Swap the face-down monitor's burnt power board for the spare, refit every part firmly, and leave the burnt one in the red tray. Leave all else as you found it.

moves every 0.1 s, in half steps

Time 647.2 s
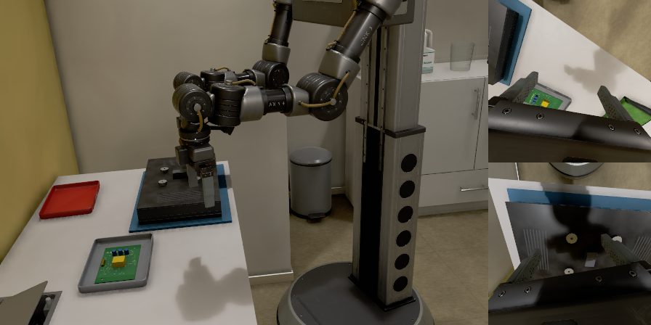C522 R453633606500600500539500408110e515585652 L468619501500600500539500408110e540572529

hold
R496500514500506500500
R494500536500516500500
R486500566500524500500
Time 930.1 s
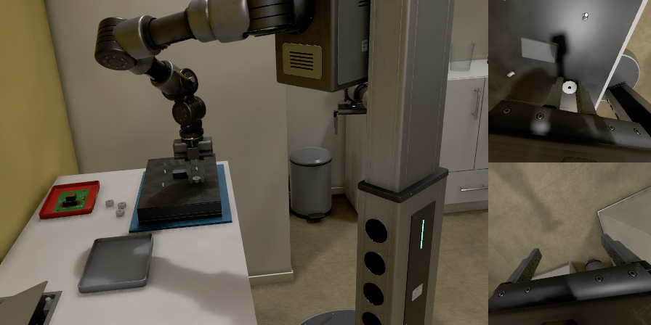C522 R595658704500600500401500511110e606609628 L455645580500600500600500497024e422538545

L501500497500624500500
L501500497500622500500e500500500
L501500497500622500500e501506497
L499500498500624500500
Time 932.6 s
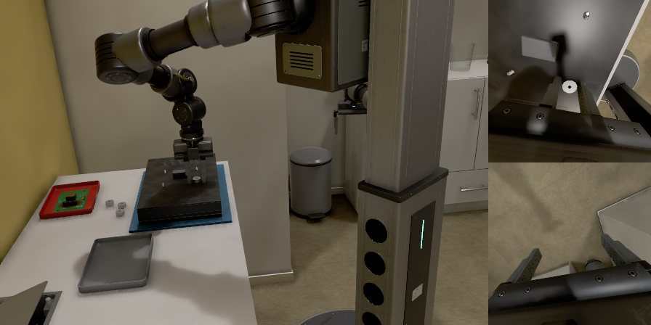C522 R595658704500600500401500511110e606609628 L455646579500600500598500518032e421546539

L500500500500376500500
L500500500500376500500
L500500500500376500500
L500500500500378500500e503514494
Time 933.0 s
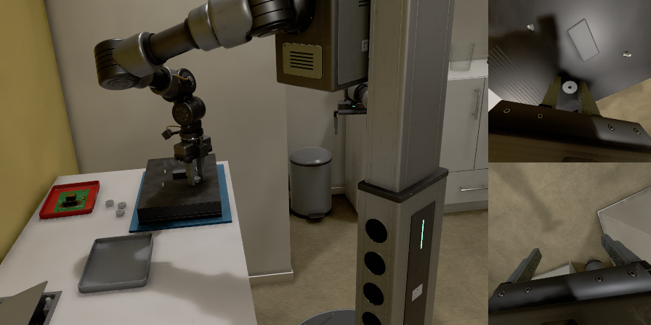C522 R595658704500600500401500511110e606609628 L455645579500600500554500584032e422549536

L502500499500378500500
L500500500500378500500
L500500500500378500500
L500500500498376501500
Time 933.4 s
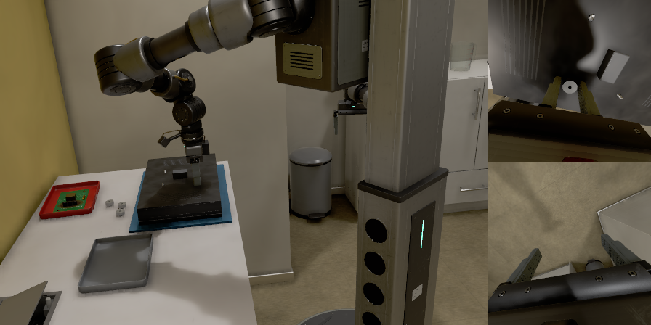C522 R595658704500600500401500511110e606609628 L455646579500600500475500597032e422552534

L500500500500378500500e503510498
L500500500500378500500e500496504
L500500500500378500500e498492504
L501498502500386500500
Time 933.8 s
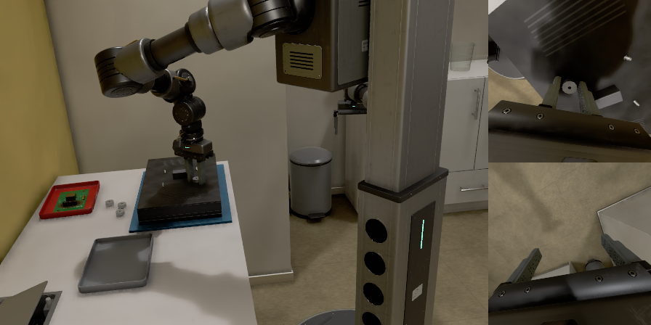C522 R595658704500600500401500511110e606609628 L455645580500600500412500548032e423552534

L502500499500422500500
hold
hold
L500500500500500500500
hold
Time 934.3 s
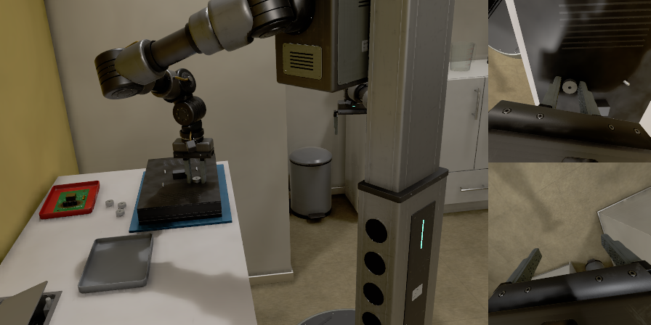C522 R595658704500600500401500511110e606609628 L455646579500600500401500516032e423553534

L500500500500512500482
L500500500500534500500
L500500500500562500500
L500500500499586498500
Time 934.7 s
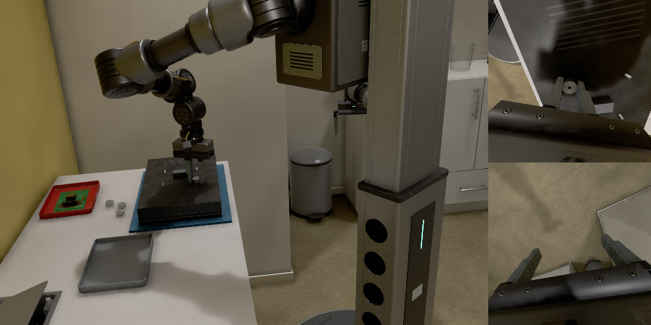C522 R595658704500600500401500511110e606609628 L455646579500600500406500535024e423553534

L500500500499604498500e496482509
L500500500500610500500
L502500499500612500500
L502500499500610500500
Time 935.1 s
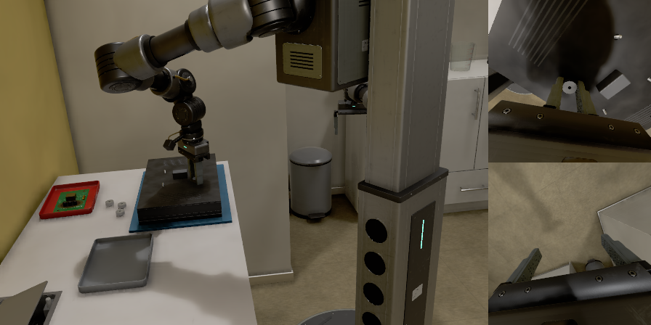C522 R595658704500600500401500511110e606609628 L455646579500600500452500588024e422550536

L502500499500610500500
L502500499500612500500e498482513
L502500499500612500500
L502500499500612500500
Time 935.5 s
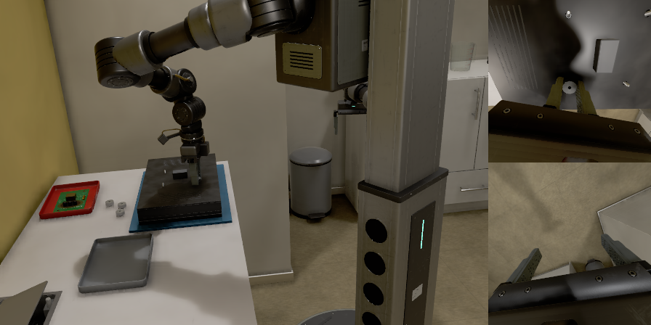C522 R595658704500600500401500511110e606609628 L455646580500600500523500597024e422547538

L502500499500610500500
L502500499500610500500
L502500499500612500500e499480514
L502500499500612500500
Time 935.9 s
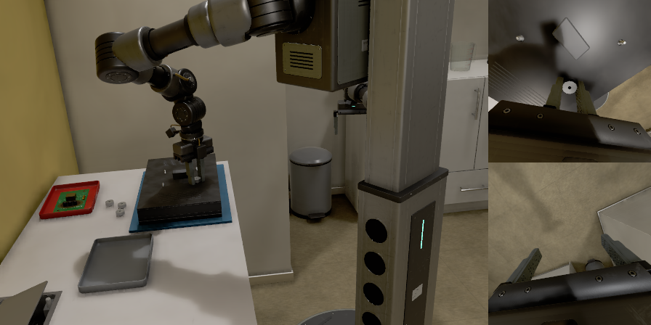C522 R595658704500600500401500511110e606609628 L455646580500600500582500557024e421544540

L502500499500600500500
L501498497500580500500
L501498497500564500500
L501500497500556500500
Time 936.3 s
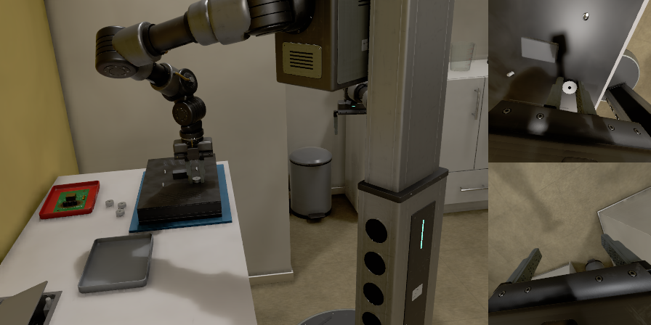C522 R595658704500600500401500511110e606609628 L455646580500600500600500503024e421542541

L501500497500548500500
L500498500500534500500
L501498502500524500500
L501498502500518500500
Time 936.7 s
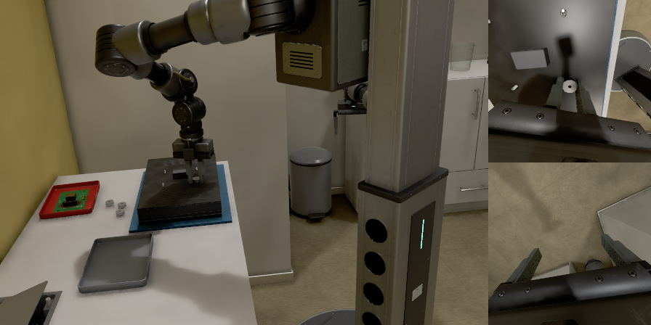C522 R595658704500600500401500511110e606609628 L455646579500600500597500478023e421541542

L501498502500516500500
L501498502500516500500
L500500500500524500500
L500500500500538500500e501490509
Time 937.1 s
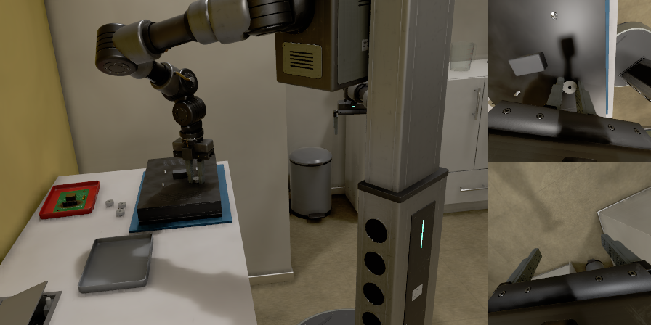C522 R595658704500600500401500511110e606609628 L455646579500600500594500466022e421541543

L500500500500550500500
L500498500500556500500
L500500500500496500500
hold
